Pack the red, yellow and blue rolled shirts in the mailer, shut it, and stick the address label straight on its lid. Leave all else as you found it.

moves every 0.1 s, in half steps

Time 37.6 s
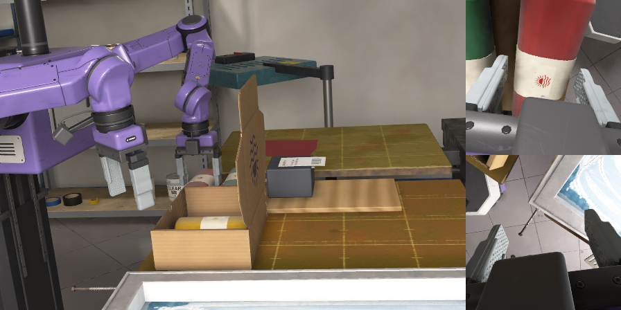C515 R449585504507600505559500419094e362537487 L469619627500600500403500525081e469531704

L498538501e508524493
hold
hold
L500502500
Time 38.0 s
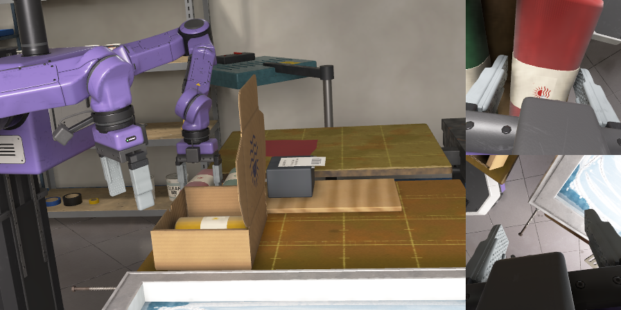C515 R449585504507600505559500419094e362537487 L469624627500600500403500525081e470533703

hold
L500500500500500500476
hold
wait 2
L500484500500498500500
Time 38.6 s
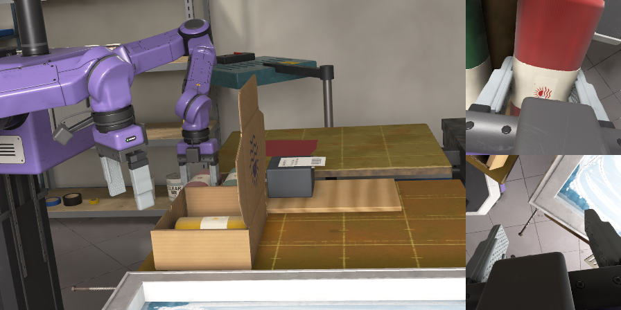C515 R449585504507600505559500419094e362537487 L469624627500600500403500525065e470534703

L500456500500496500492
L502428495500486500500
L503410486500472500500e484450504
L504406473502460499500e489446487
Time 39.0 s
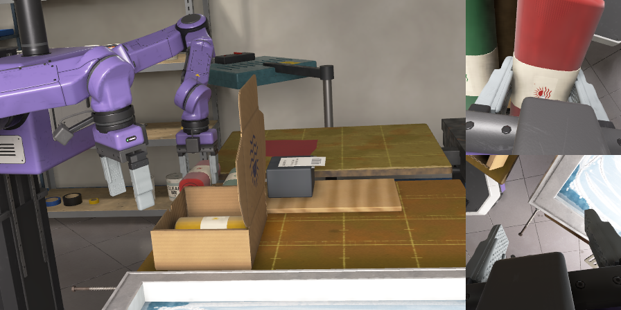C515 R449585504507600505559500419094e362537487 L469616626500600499402500520065e469529704

L508410460503452501500
L512418448503448501500
L515428438501446502500
L514440432501446502500
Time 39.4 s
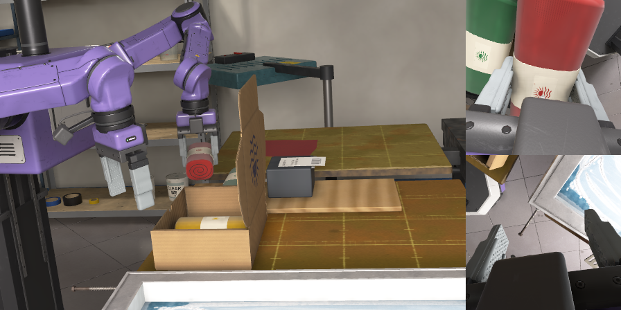C515 R449585504507600505559500419094e362537487 L471603620499600501400499493065e468520698

L516454427501446502500
L516468425500448500500e503470426
L518478424500448500500e503478426
L516488427500448500500e501484426
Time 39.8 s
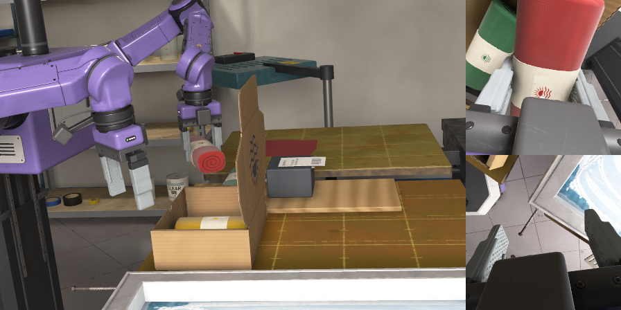C515 R449585504507600505559500419094e362537487 L474597609498600501406499466065e468514687

L517494429499446498500e499486427
L516500431499446498500
L515504434499446498500
L515508438499446498500
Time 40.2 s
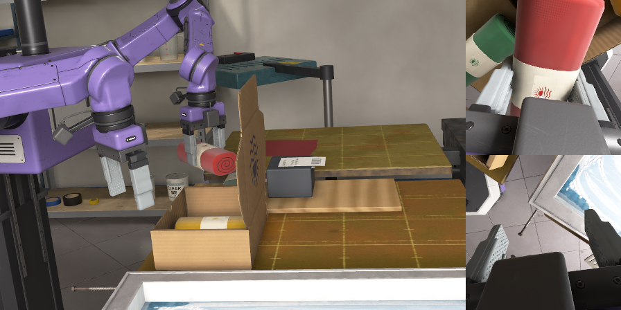C515 R449585504507600505559500419094e362537487 L476597598499600501420499441065e468512676

L514510443499448498500
L513512445499448498500
L512512448499448498500e491502443
L511514451499446498500
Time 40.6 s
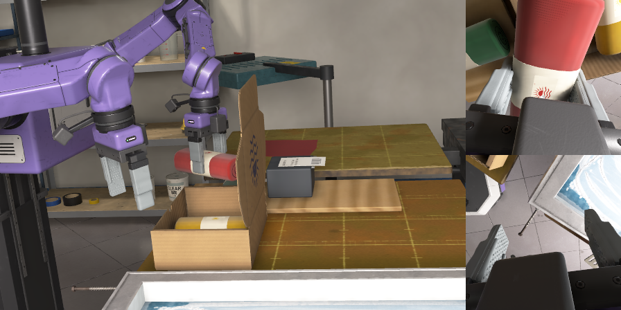C515 R449585504507600505559500419094e362537487 L479599589499600501439500421065e466512665

L511514453499446498500
L510516455499446498500
L509516458499448498500
L509514462497452499500
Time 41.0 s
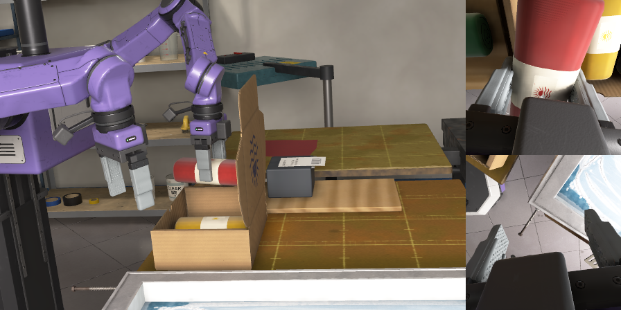C515 R449585504507600505559500419094e362537487 L480601582500600501464500407065e465512657

L507512469499458498500
L506508476498468501500e495508476
Le499508487
hold
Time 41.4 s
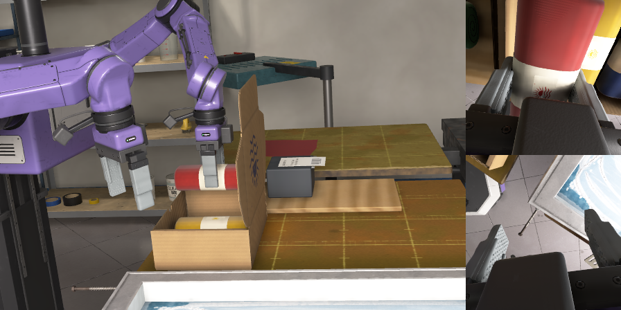C515 R449585504507600505559500419094e362537487 L481603578500600500482500402065e463513652

hold
hold
hold
L504522500
L511546500501500497500
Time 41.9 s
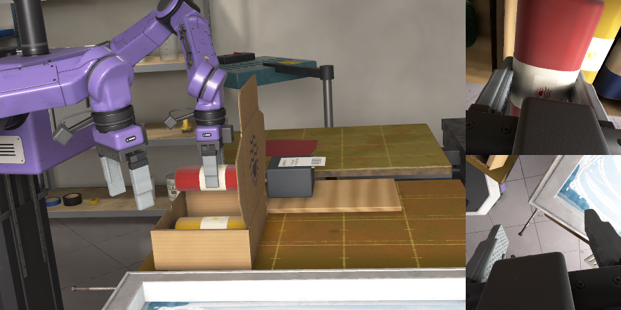C515 R449585504507600505559500419094e362537487 L482603578500600500484500401065e463513652

L513578501
L511594500499500498500e517548476
L506594498e517552478
L502584495
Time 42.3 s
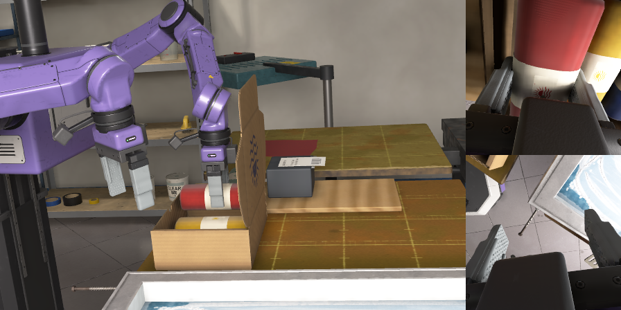C515 R449585504507600505559500419094e362537487 L483616578500600500484500401065e466520649

L499568492
L498552490
L498534490
L498518494
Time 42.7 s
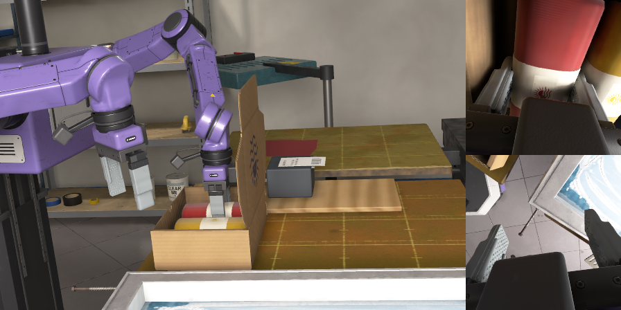C515 R449585504507600505559500419094e362537487 L483626576500600500484500401065e466526645

L499506498
hold
hold
hold
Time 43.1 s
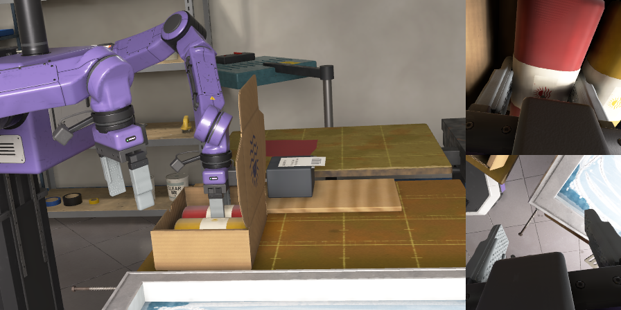C515 R449585504507600505559500419094e362537487 L483626576500600500484500401065e466526645

L500500500500500500510
L500500500500500500506
hold
hold
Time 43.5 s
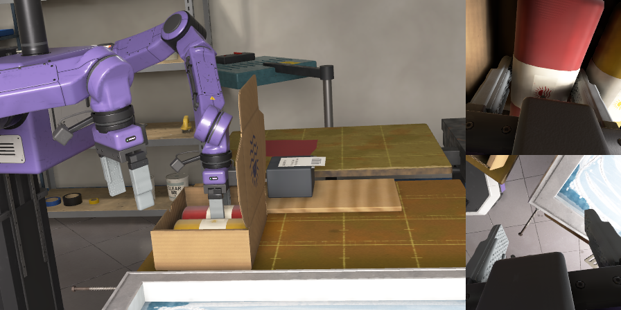C515 R449585504507600505559500419094e362537487 L483626576500600500484500401071e466526645

L500494500
L500468500
L500432500e494464517
L500396500499502496500e488442529
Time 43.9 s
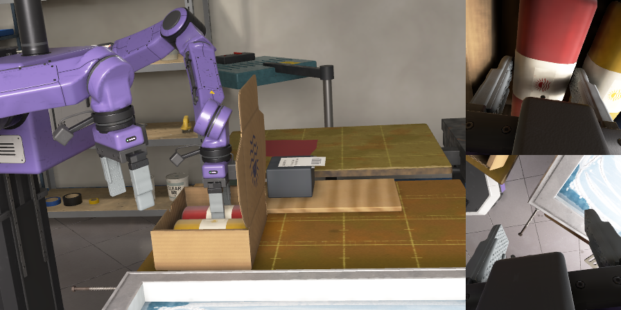C515 R449585504507600505559500419094e362537487 L483621576501600500484500401071e466524646

L500370504500504494500e482428537
L502360516497506488500e477416550
R504498499500502500500 L509360535496506484523e474412566
R525500488500510496500 L520378567495508481500
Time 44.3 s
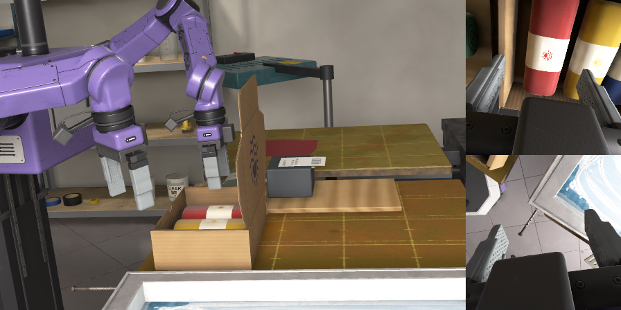C515 R449585504507600505559500419094e362537487 L484601578507600498482499402094e463512652

R553500475502518493500 L531400595494510479500
R583500461504528488500 L544428618494512479500e481440628
R608500451507534484500 L553448630494512479500e485458637
R622502444506540483500 L563466634496512478500e488478638
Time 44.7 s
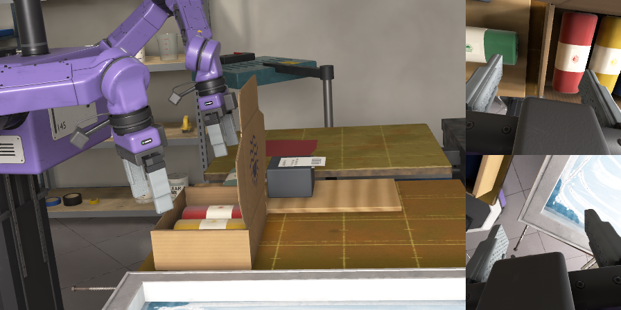C515 R461585498513599507547500412094e369534487 L490589596518598493476498403094e460501670

R629504441505542481500 L570478636496514480500e489494635
R631506444505542481500 L581488629496514480500e492510628
R634506452505542479500 L592496621497514482500e497524617
R638508463505542479500 L610502599499512486500e506536588
